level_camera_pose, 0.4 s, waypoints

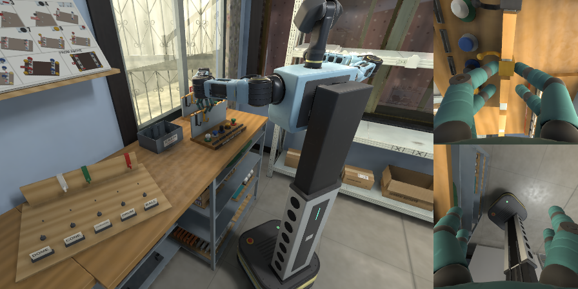R 517 405 1269, 0 100 0, 96 0 -29, 112, tips 19 -66 131, 19 66 131, -19 66 131, -19 -66 131. L -73 505 1254, -1 100 0, -83 -1 56, 17, tips 18 17 131, 19 -16 133, -19 -22 131, -19 22 131. Base. Camera 676, 0 52 86, 100 0 0
R629601567500600500596500471112t500500500i500500500m500500500r500500500 L482626563499600500417499556017t500500500i500500500m500500500r500500500 B500500500

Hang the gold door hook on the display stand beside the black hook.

L482614564499600500417499556024t500504500i500496500m500499500r500499500
